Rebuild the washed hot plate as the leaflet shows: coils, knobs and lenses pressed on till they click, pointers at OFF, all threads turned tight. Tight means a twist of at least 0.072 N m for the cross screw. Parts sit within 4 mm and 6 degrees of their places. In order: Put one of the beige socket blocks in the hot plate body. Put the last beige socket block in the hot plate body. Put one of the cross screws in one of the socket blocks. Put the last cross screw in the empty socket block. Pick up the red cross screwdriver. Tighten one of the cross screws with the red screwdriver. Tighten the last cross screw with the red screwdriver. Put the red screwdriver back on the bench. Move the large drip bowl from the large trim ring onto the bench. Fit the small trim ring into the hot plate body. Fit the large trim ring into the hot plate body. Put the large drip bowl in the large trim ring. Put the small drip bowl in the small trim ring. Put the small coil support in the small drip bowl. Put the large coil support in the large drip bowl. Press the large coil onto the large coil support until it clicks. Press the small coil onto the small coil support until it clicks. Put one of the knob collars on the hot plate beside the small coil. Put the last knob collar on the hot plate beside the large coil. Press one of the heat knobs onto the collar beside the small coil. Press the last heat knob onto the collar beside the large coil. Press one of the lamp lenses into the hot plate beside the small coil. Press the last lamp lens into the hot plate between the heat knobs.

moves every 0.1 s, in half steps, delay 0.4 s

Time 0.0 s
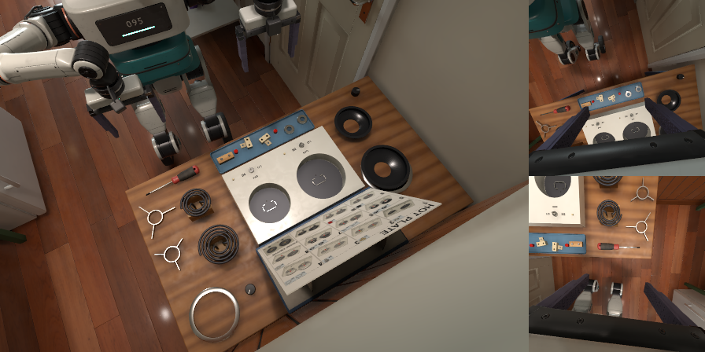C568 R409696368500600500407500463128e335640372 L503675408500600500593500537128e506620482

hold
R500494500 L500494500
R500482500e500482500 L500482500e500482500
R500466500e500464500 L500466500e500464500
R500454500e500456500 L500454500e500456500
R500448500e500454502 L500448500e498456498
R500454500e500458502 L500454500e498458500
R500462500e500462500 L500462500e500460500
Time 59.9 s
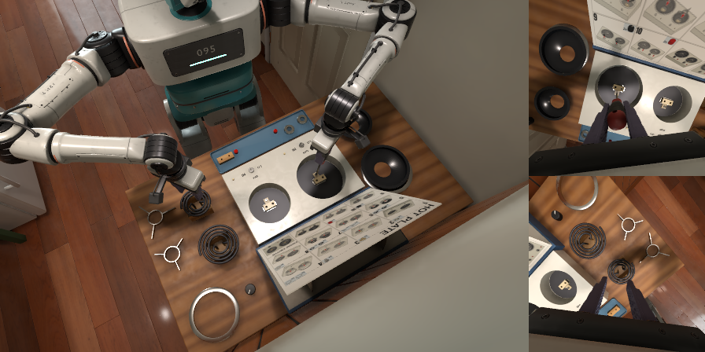C568 R447713322500600501409500540045e373638326 L544716353500600501449500414032e584649416

L500500500500386500500
L500498500498386500500
L500498500498388500500e501496504
L500500500500388502500
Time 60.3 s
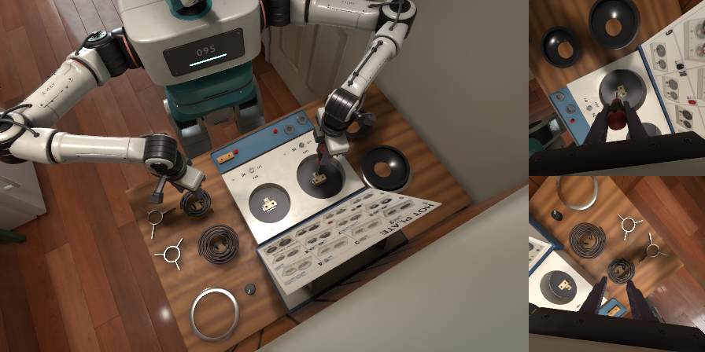C568 R447713322500600501409500540045e373638326 L544716353500600500531500405032e584649416

L500500500500388502500e497492497
L500500500500388500500
L500498500500388500500
L500500500500388500500e500496500
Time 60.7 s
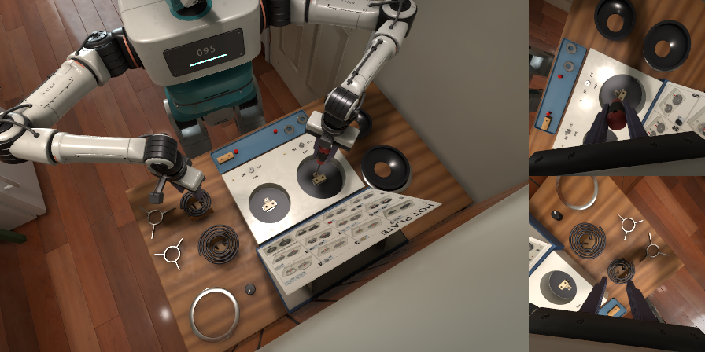C568 R447713322500600501408500540045e373638326 L544716353500600499592500462032e584648417

L500500500500388500500
L500500500500388500500
L502500500498396500500e498494498
L502504500498434500500
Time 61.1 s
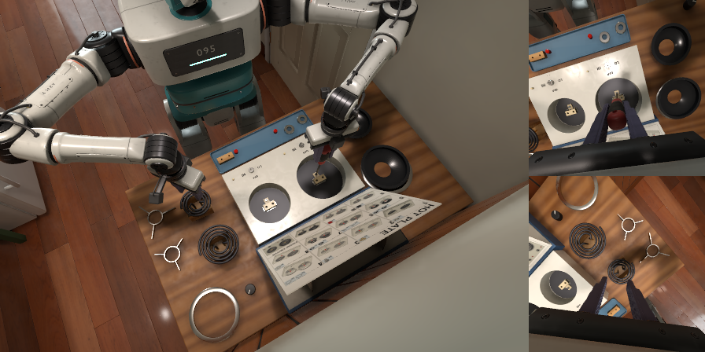C568 R447713322500600501409500540045e373638326 L544716353500600499589500545032e584647417

L500508500500484502500
L500508500500544500500
L500504500500592500500
L500504500500612500500e500502500
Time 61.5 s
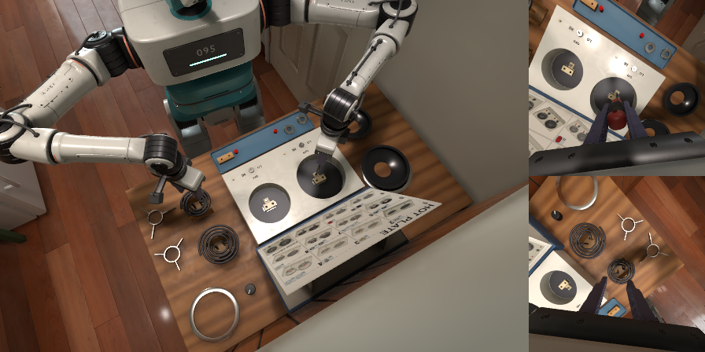C568 R447713322500600501409500540045e373638326 L544717353501600500527500596032e584646416

L500504500500614500500
L500504500500614500500
L500504500500616500500
L500504500500616500500e500502500
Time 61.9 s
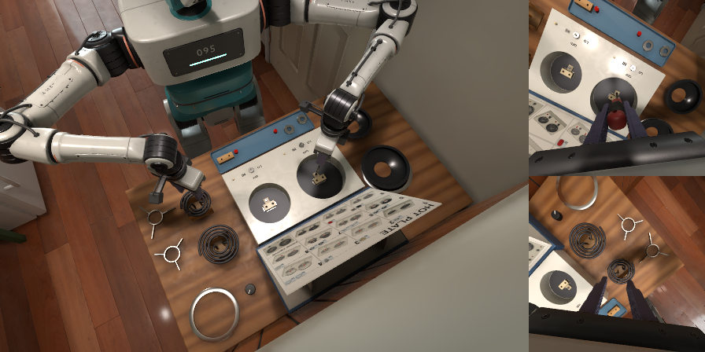C568 R447713322500600501408500540045e373638326 L544717353501600500550500587032e584647416

L500504500500614500500
L500504500500614500500
L500504500500616500500e500502500
L500504500500616500500
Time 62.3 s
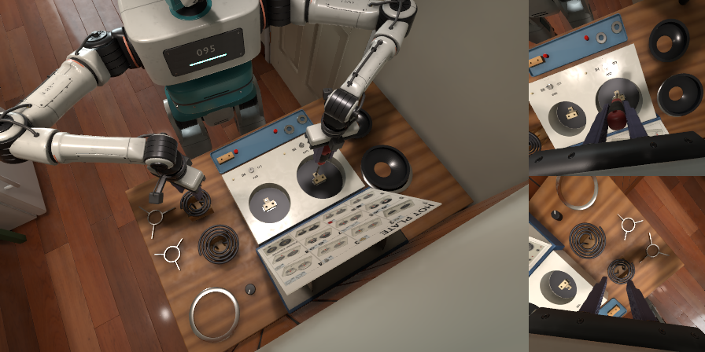C568 R447713322500600501409500540045e373638326 L544717352500600500598500519032e584648417

L498504502498616500500
L500504502498616500500
L500504500500616500500e500498500
L500504500500614500500
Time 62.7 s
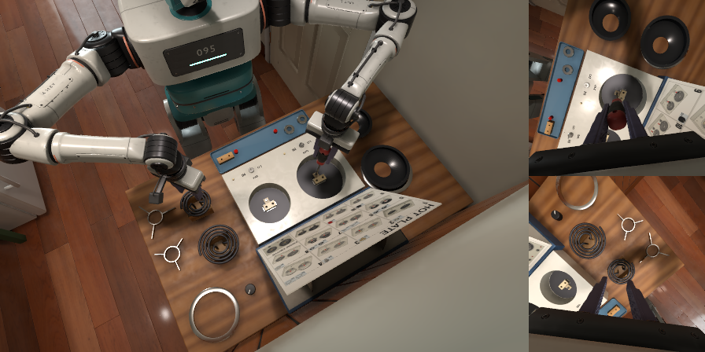C568 R447713322500600501409500540045e373638326 L544717352499600500578500438032e584648416

L500504500500614498500
L500504500500616500500
L500504500500616500500e500504498
L500504500500616500500
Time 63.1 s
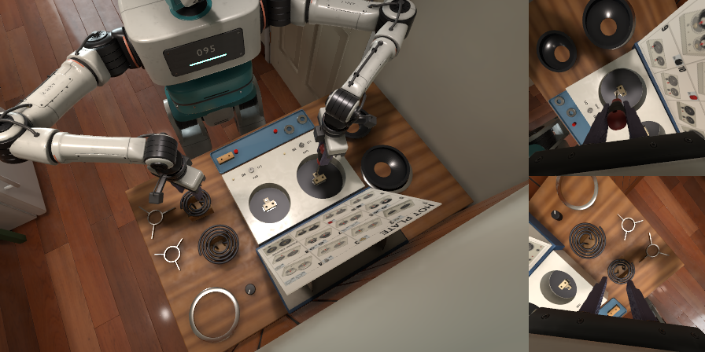C568 R447713322500600501409500540045e373638326 L544717353499600500503500400032e584649417

L500504500500616500500
L500504500500614500500e500500500
L500504500500608500500
L500504500500568500500
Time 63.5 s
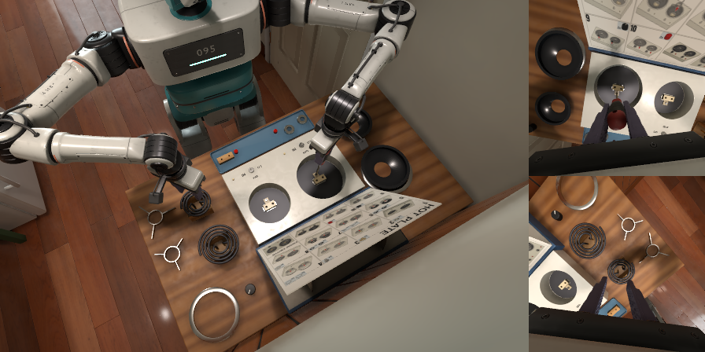C568 R447713322500600501409500540045e373638326 L544717353500600501426500432032e584649416

L500504500500524500500
hold
hold
L500498502498498500500
